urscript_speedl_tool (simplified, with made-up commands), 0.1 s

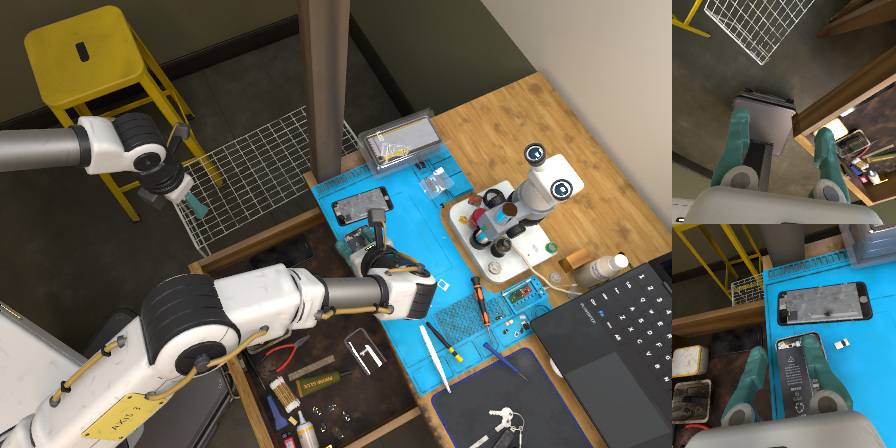R 47 773 258, -37 68 63, 86 0 51, 38. L -265 731 321, 0 100 0, 87 0 -50, 72. Camera 799, 1 94 35, 100 -1 0

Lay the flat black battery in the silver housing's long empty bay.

right: speedl(in_tool([0.000, 0.002, -0.059, 0.00, 0.00, 0.00]), a=5)
right: rq_move(121)
left: speedl(in_tool([0.000, 0.000, 0.000, 0.00, 0.00, 0.00]), a=5)
left: rq_move(0)
